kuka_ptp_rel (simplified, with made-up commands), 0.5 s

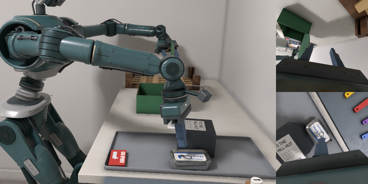R joints 99 50 -114 57 -81 69 -154, 598 -465 72, 20 -6 -98, -34 -94 -1, 0. L joints 99 56 -102 68 -39 61 -66, 604 291 178, 33 -69 -64, 90 43 0, 56. Torso joints 383. Base. Camera 519 -1150 410, -6 96 -28, 100 7 2

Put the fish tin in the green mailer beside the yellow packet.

R: PTP_REL {A1 -1.21, A2 0.50, A3 -2.54, A4 0.85, A5 1.14, A6 -3.48, A7 -0.65}
L: PTP_REL {A1 -0.05, A2 -0.02, A3 0.00, A4 -0.04, A5 0.02, A6 -0.01, A7 -0.05}
